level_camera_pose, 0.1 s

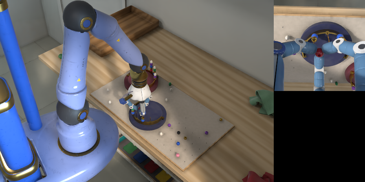R 2 1029 988, 1 100 0, -25 0 97, 11, tips 0 -13 132, 12 7 132, -12 7 132. Base. Camera 1141, -1 68 73, 100 1 0
R500757497501600500475500597011t500500500i500500500m500500500 B500500500

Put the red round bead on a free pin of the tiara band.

R496756500500600500476500597000t500503497i494497497m506497497
